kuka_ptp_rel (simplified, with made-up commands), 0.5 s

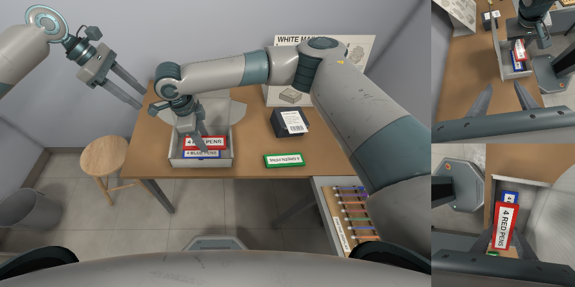R joints 84 4 -96 100 86 -100 8, 491 36 891, -1 -27 -96, 100 -1 -1, 54. L joints 66 54 -55 102 103 -86 -46, 593 247 1001, -1 -53 -85, -100 1 0, 61. Torso joints 705. Base. Head -1 56. Camera 127 2 1418, 56 -1 -83, -1 -100 0

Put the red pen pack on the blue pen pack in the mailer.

R: PTP_REL {A1 -5.08, A2 -1.61, A3 -3.58, A4 -5.12, A5 -5.47, A6 3.57, A7 -2.32}
R: GRIP(44.2)
